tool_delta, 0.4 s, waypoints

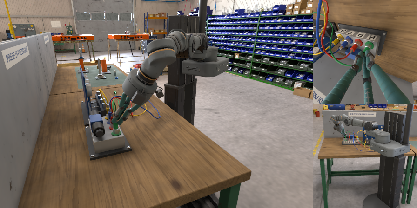R -143 313 646, -53 82 22, 76 57 -30, 10. Base. Camera 432, 0 36 93, 100 1 0

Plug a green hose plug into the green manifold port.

R501498497501500501515 B500500500
